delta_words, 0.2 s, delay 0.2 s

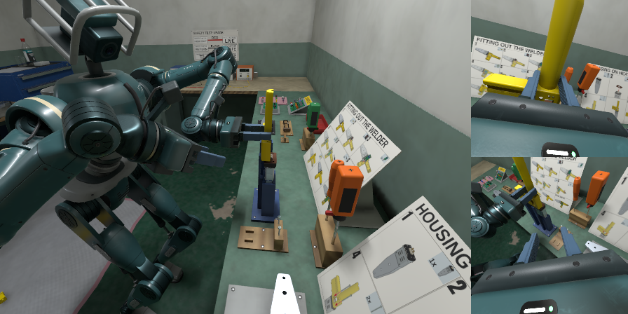R -55 226 399, 63 54 57, 67 0 -74, 44. L 80 269 597, 99 0 -13, -13 1 -99, 37. Base. Camera 552, -1 50 87, 100 3 0

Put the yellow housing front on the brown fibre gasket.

R right 0 L down 5 tipaway 0 close 12 B500500500
